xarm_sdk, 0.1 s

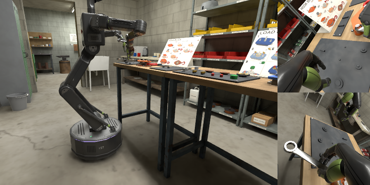R 360 14 925, 0 1 -100, 38 93 1, 15, tips 15 31 124, 23 61 125, 6 61 125, -10 43 56, -22 41 51. L 419 240 998, 0 -1 -100, -89 45 0, 15, tips 15 -26 125, 15 -67 125, 7 -44 74, -10 -41 66, -21 -39 60. Base. Camera -160 -1472 996, 38 89 -26, 92 -39 1
right.set_servo_cartesian([360.0, 13.8, 924.6, 179.6, -0.4, 157.9])
right.set_gripper_position(133)
right.move_thumb(15.5, 30.9, 124.3)
right.move_index(23.4, 60.7, 125.4)
right.move_middle(6.4, 61.1, 125.4)
right.move_ring(-9.9, 43.2, 55.9)
right.move_little(-21.8, 41.4, 50.9)
left.set_servo_cartesian([418.6, 240.4, 998.1, -179.8, -0.4, -116.7])
left.set_gripper_position(131)
left.move_thumb(15.0, -25.8, 124.7)
left.move_index(15.3, -67.3, 125.1)
left.move_middle(6.7, -44.0, 73.8)
left.move_ring(-9.6, -40.7, 66.3)
left.move_little(-21.0, -39.1, 59.6)
base.move(0.0, 0.0, 0.0)

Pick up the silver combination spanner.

right.set_servo_cartesian([355.4, 17.1, 925.6, 179.6, -0.3, 157.9])
right.set_gripper_position(1)
right.move_thumb(17.9, 45.8, 119.6)
right.move_index(22.5, 53.8, 123.5)
right.move_middle(5.5, 54.0, 123.2)
right.move_ring(-10.0, 43.5, 55.8)
right.move_little(-21.4, 41.4, 50.8)
left.set_servo_cartesian([418.6, 240.1, 998.1, -179.8, -0.4, -116.7])
left.move_thumb(15.7, -25.8, 124.7)
left.move_index(15.3, -67.5, 125.1)
left.move_middle(6.6, -44.0, 73.7)
left.move_ring(-9.7, -40.8, 66.3)
left.move_little(-21.0, -39.3, 60.1)
base.move(0.0, -0.1, 0.0)
